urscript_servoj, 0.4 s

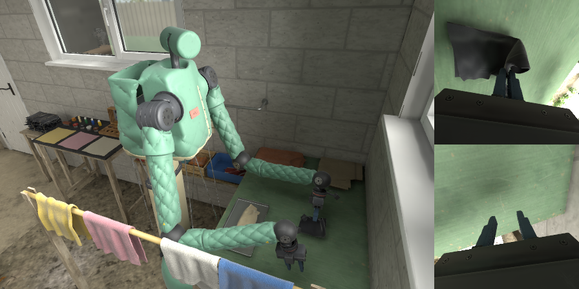R joints 9 21 -5 105 20 -95 -80, 724 -357 942, 27 0 -96, 96 1 27, 41. L joints 21 -1 -17 84 28 -96 22, 777 -16 898, 0 -41 -91, 0 -91 41, 6. Torso joints 945. Base. Camera 729 -1071 1974, -35 77 -53, 92 38 -6
servoj([0.1570, 0.3588, -0.0897, 1.8341, 0.3431, -1.6602, -1.4036]) # right
rq_move(161) # right
servoj([0.3691, -0.0256, -0.2979, 1.4668, 0.4834, -1.6739, 0.3796]) # left
rq_move(242) # left
set_torso([0.945])
set_base([0.000, 0.000, 0.0000])

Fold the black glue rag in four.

servoj([0.3410, -0.0030, -0.2236, 1.4454, 0.5921, -1.6297, 0.2955]) # left
rq_move(245) # left
